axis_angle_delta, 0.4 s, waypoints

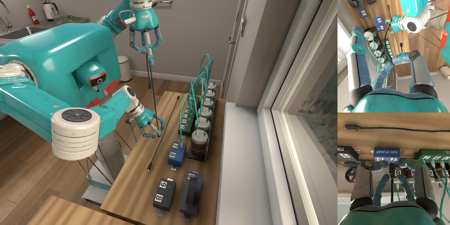R 420 -79 123, 56 5 -83, 54 74 41, 36, tips 0 -25 122, 24 0 122, 0 24 122, -23 0 122. L 403 -51 465, 1 1 -100, -86 -51 -1, 0, tips 0 5 111, 78 0 121, 0 -7 111, -83 0 119. Base. Camera 628 -539 672, -24 72 -66, 96 29 -4

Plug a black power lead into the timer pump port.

right position: 1.0 0.0 -0.3; rotation: 0.61 -0.47 0.64 0.1; gripper: 4.1; thumb: 0.0 -0.2 0.1; index: 0.3 0.0 0.1; middle: 0.0 0.3 0.1; ring: -0.3 0.0 0.1
left position: 0.0 0.0 0.0; thumb: 0.0 -0.7 -0.6; index: 0.0 0.0 0.0; middle: 0.0 1.1 -0.8; ring: -0.2 0.0 -0.1
base: 0.0 0.0 0.0
